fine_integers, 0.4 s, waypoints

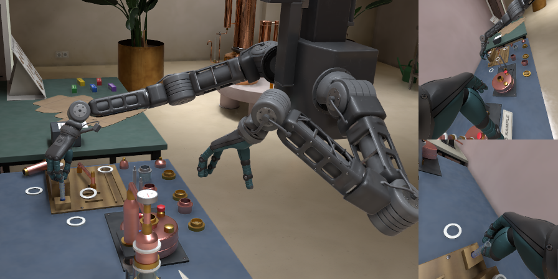R 734 -286 108, 0 0 -100, 77 64 0, 8, tips 15 35 125, 24 58 125, 6 58 125, -10 42 57. L 390 300 332, 0 -1 -100, -58 82 0, 96, tips 15 12 123, 21 -106 124, 4 -106 125, -13 -107 122. Base. Camera 839 1360 851, -33 -88 -35, -94 33 5
73383,-28554,10764,13261,28479,20,763,1540,3541,12459,2417,5807,12547,591,5803,12538,-984,4184,5675,38974,29962,33231,9500,-29935,78,9600,1505,1200,12308,2110,-10565,12424,397,-10619,12530,-1254,-10690,12154,0,0,0

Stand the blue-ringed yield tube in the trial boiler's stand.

73426,-28520,12288,13259,28493,31,0,1616,4664,12126,2294,5247,12365,573,5259,12291,-981,4198,5637,38979,29946,33240,9500,-29934,77,9600,1504,1197,12309,2111,-10565,12424,396,-10618,12530,-1256,-10689,12154,-1,0,0
